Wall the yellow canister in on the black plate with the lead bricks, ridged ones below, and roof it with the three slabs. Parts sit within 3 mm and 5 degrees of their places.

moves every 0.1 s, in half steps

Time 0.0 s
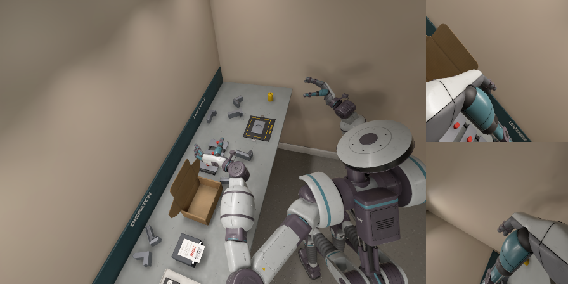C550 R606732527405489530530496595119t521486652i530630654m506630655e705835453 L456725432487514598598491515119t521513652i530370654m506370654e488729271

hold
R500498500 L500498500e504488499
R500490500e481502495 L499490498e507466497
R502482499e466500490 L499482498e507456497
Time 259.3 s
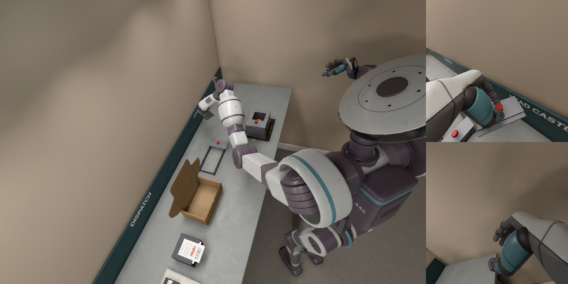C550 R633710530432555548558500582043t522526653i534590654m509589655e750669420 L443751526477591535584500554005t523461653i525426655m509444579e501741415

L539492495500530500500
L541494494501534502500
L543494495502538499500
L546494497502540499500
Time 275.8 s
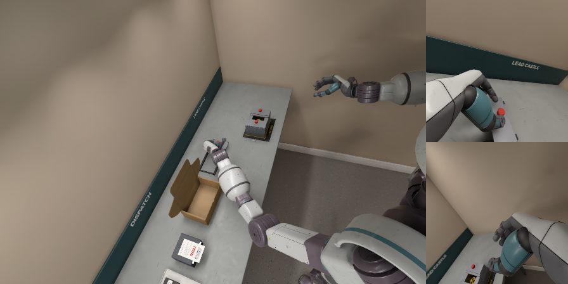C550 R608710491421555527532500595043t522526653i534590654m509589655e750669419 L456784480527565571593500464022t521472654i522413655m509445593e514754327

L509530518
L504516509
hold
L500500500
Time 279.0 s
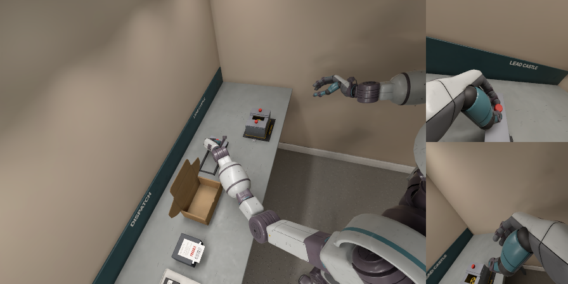C550 R607709491421555527532500595043t522526653i534590654m509589655e750669419 L457781483527565571593500464005t517460652i525426655m509445579e515754330

L517430504e488492498
L530422511t511467487e477484496
L553420520e484486502
L572428525e488486507
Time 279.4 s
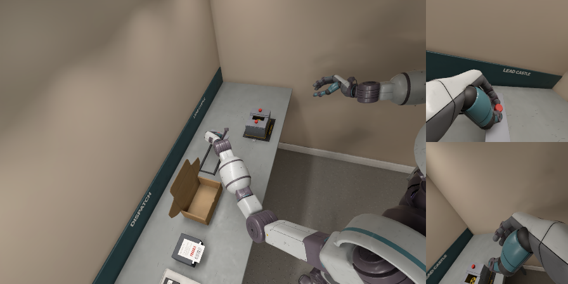C550 R607709491421555527532500595043t522526653i534590654m509589655e750668419 L461768485527565571593500464005t518461652i525426655m509445579e512751330

L591442533e507492517
L597448537502500499500t512467487i505531486e519496527
L604460540e517492527
L604472540e520492529
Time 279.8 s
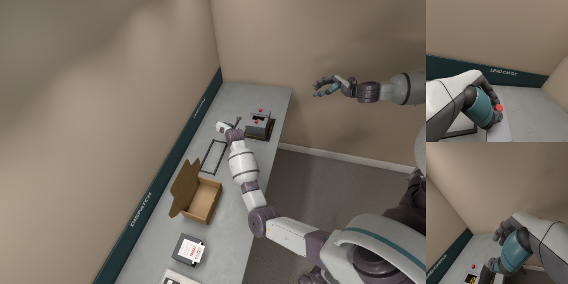C550 R607710491421555527532500595043t522526653i534590654m509589655e750669419 L482757494527564571593500464005t520461653i524426655m509445579e515750334

L604472540e534496536
L604472540e546500540
L606476539e551500542
L606476539e553498541
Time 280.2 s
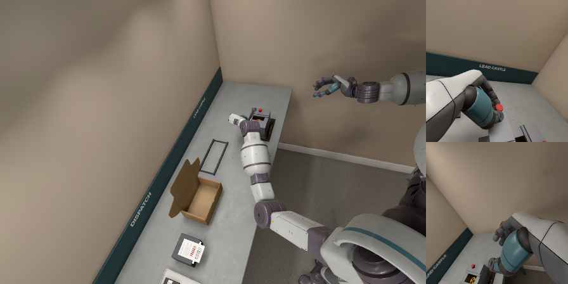C550 R607710491421555527532500595043t522526653i534590654m509589655e750669419 L504752503527565571593500464005t521461653i524426655m509445579e524750343

L599478538e536486537
L589488533e503472529
L573500527e490470523
L562510520e492476518
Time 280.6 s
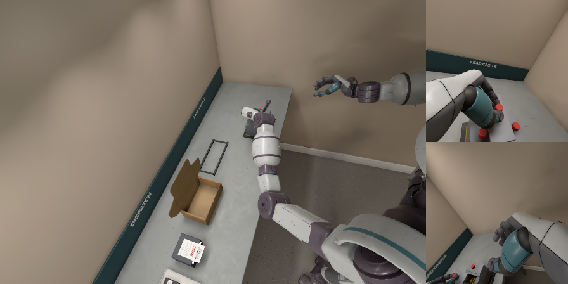C550 R608710491421555527532500595043t522526653i534590654m509589655e750669419 L523751511527564572593500464005t522461653i524426655m509445579e527745350

L542518513502502499500e492482512
L527520509e496490506
L511514500e498498501
Le500502500
